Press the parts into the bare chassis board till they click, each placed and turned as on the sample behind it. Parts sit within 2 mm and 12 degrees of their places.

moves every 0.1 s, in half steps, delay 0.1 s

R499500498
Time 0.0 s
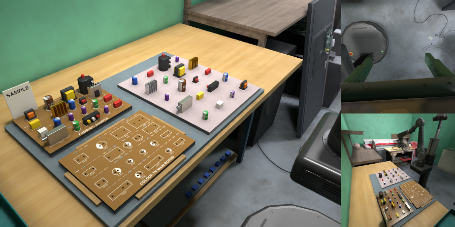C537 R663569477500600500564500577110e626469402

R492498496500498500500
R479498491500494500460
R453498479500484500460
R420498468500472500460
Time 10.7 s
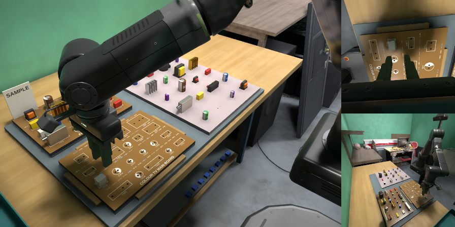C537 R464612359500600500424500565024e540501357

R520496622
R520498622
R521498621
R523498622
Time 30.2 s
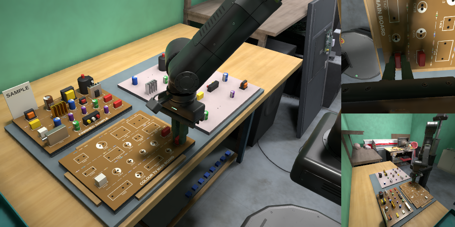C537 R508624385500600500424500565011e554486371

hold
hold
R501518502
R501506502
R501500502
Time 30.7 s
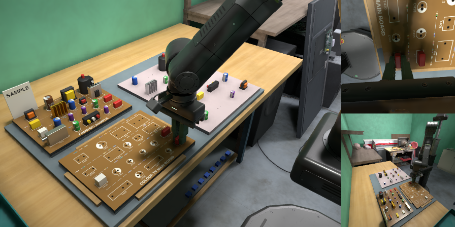C537 R508624385500600500424500565010e554486371

R501496502
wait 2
R501496502500500500510
R501498502
hold
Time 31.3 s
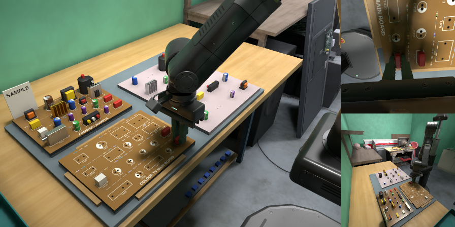C537 R508624385500600499424501565010e555486371

hold
hold
R503496500
R503484500
R505470506
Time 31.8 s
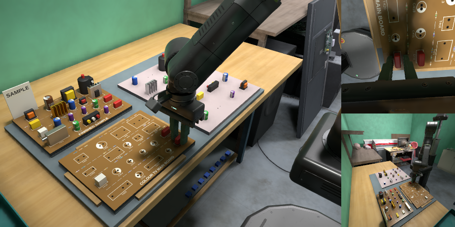C537 R508623385500600499424500565020e555486371

R512450527
R518438553500500500505
R530454582
R537482605
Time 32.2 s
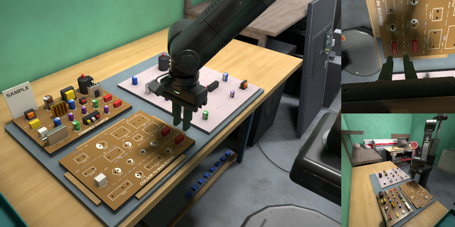C537 R510613391500600499424500565020e563481374

R540496615
R541500617
R543500616
R542504614
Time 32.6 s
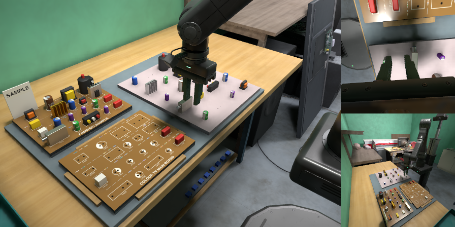C537 R518611415500600499424501565025e567479387

R535520597
R525536573
R515536540
R506528513
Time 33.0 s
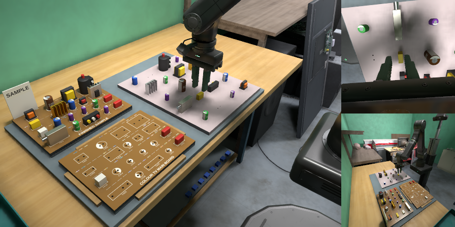C537 R525615437500600499424501565025e566482399

R504514502
hold
hold
hold
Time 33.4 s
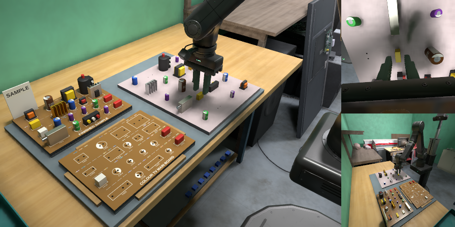C537 R526619439500600499424500565025e564484401

hold
hold
R500500497
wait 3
R502508499
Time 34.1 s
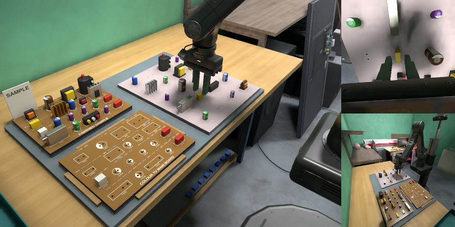C537 R526619438500600500424500565025e564484401

R502520499
R502522499
R502518499500502500500
R502512499
